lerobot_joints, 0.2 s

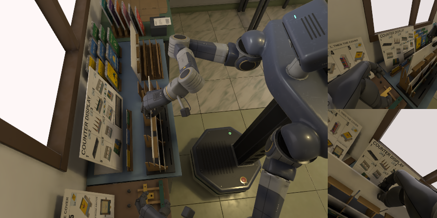R joints 14 92 -67 98 48 -101 70, 521 -3 1039, 18 1 -98, 98 1 18, 0, tips 15 41 124, 23 54 125, 7 54 125, -10 43 56, -20 38 56. L joints 59 68 -43 73 94 -91 -4, 531 308 1002, -13 -55 -83, -93 34 -9, 57, tips 15 -11 124, 24 -82 125, 6 -83 125, -10 -40 66, -22 -39 60. Torso joints 485. Base. Camera 499 375 1750, -4 -49 -87, -99 10 -1
{"right_j1.pos": 13.8, "right_j2.pos": 92.4, "right_j3.pos": -66.8, "right_j4.pos": 97.5, "right_j5.pos": 47.6, "right_j6.pos": -101.3, "right_j7.pos": 70.2, "right_grip.pos": 0, "right_thumb_x.pos": 15.3, "right_thumb_y.pos": 41.0, "right_thumb_z.pos": 124.3, "right_index_x.pos": 23.1, "right_index_y.pos": 54.3, "right_index_z.pos": 125.3, "right_middle_x.pos": 6.5, "right_middle_y.pos": 53.9, "right_middle_z.pos": 125.0, "right_ring_x.pos": -10.1, "right_ring_y.pos": 43.4, "right_ring_z.pos": 56.0, "right_little_x.pos": -20.0, "right_little_y.pos": 37.8, "right_little_z.pos": 55.6, "left_j1.pos": 59.0, "left_j2.pos": 68.3, "left_j3.pos": -42.6, "left_j4.pos": 73.2, "left_j5.pos": 93.7, "left_j6.pos": -91.4, "left_j7.pos": -3.7, "left_grip.pos": 59, "left_thumb_x.pos": 14.9, "left_thumb_y.pos": -10.9, "left_thumb_z.pos": 124.0, "left_index_x.pos": 23.6, "left_index_y.pos": -82.4, "left_index_z.pos": 125.3, "left_middle_x.pos": 6.0, "left_middle_y.pos": -82.6, "left_middle_z.pos": 125.3, "left_ring_x.pos": -9.8, "left_ring_y.pos": -40.2, "left_ring_z.pos": 66.1, "left_little_x.pos": -21.5, "left_little_y.pos": -39.2, "left_little_z.pos": 59.9, "t1.pos": 485.2, "forward.pos": 0.0, "left.pos": 0.0, "turn_left.pos": 0.0}

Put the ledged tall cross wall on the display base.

{"right_j1.pos": 14.3, "right_j2.pos": 91.6, "right_j3.pos": -66.6, "right_j4.pos": 96.2, "right_j5.pos": 48.3, "right_j6.pos": -99.7, "right_j7.pos": 68.0, "right_grip.pos": 0, "right_thumb_x.pos": 18.3, "right_thumb_y.pos": 69.0, "right_thumb_z.pos": 110.2, "right_index_x.pos": 21.1, "right_index_y.pos": 40.9, "right_index_z.pos": 119.5, "right_middle_x.pos": 5.2, "right_middle_y.pos": 40.0, "right_middle_z.pos": 117.7, "right_ring_x.pos": -10.2, "right_ring_y.pos": 43.5, "right_ring_z.pos": 55.6, "right_little_x.pos": -19.3, "right_little_y.pos": 37.9, "right_little_z.pos": 55.9, "left_j1.pos": 59.0, "left_j2.pos": 68.3, "left_j3.pos": -42.6, "left_j4.pos": 73.2, "left_j5.pos": 93.7, "left_j6.pos": -91.4, "left_j7.pos": -3.7, "left_grip.pos": 59, "left_thumb_x.pos": 14.9, "left_thumb_y.pos": -11.0, "left_thumb_z.pos": 124.0, "left_index_x.pos": 23.7, "left_index_y.pos": -82.4, "left_index_z.pos": 125.3, "left_middle_x.pos": 5.8, "left_middle_y.pos": -82.8, "left_middle_z.pos": 125.4, "left_ring_x.pos": -9.8, "left_ring_y.pos": -40.2, "left_ring_z.pos": 66.1, "left_little_x.pos": -21.5, "left_little_y.pos": -39.2, "left_little_z.pos": 59.7, "t1.pos": 485.2, "forward.pos": -0.1, "left.pos": -0.1, "turn_left.pos": 0.0}
